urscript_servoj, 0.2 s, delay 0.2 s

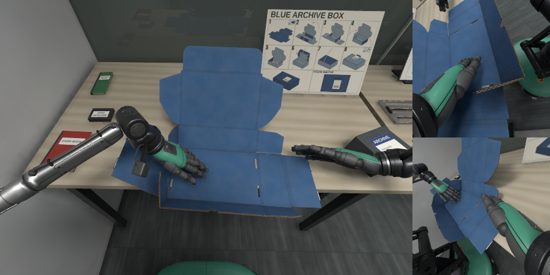R joints -2 39 15 90 101 -90 -13, 361 -293 823, -44 74 -50, 89 45 -12, 29, tips 55 104 74, 27 143 97, 5 153 102, -18 145 97, -40 123 85. L joints 39 42 -51 110 62 -81 -25, 382 109 779, -14 28 -95, -20 93 30, 32, tips 55 -104 74, 27 -143 97, 6 -158 95, -18 -146 96, -40 -123 85. Torso joints 246. Base. Head 0 45. Camera 131 1 1291, 62 0 -79, 0 -100 0
servoj([-0.0275, 0.6770, 0.2554, 1.5702, 1.7679, -1.5719, -0.2184]) # right
rq_move(177) # right
set_thumb([0.055, 0.104, 0.074]) # right
set_index([0.027, 0.143, 0.097]) # right
set_middle([0.005, 0.153, 0.102]) # right
set_ring([-0.018, 0.145, 0.097]) # right
set_little([-0.040, 0.123, 0.085]) # right
servoj([0.6756, 0.7251, -0.8951, 1.9257, 1.0853, -1.4153, -0.4308]) # left
rq_move(170) # left
set_thumb([0.055, -0.104, 0.074]) # left
set_index([0.027, -0.143, 0.097]) # left
set_middle([0.006, -0.158, 0.095]) # left
set_ring([-0.018, -0.146, 0.096]) # left
set_little([-0.040, -0.123, 0.085]) # left
set_torso([0.246])
set_base([0.000, 0.000, 0.0000])
set_head([0.0004, 0.7837])

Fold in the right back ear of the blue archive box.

servoj([-0.0152, 0.6792, 0.2459, 1.5606, 1.7632, -1.5719, -0.2147]) # right
set_thumb([0.056, 0.103, 0.075]) # right
set_middle([0.005, 0.154, 0.101]) # right
servoj([0.7056, 0.6876, -0.9340, 1.8858, 1.0548, -1.4746, -0.4076]) # left
rq_move(211) # left
set_thumb([0.056, -0.104, 0.074]) # left
set_middle([0.000, -0.146, 0.110]) # left
set_ring([-0.017, -0.144, 0.099]) # left
set_base([0.000, 0.000, 0.0003])
set_head([0.0034, 0.7828])
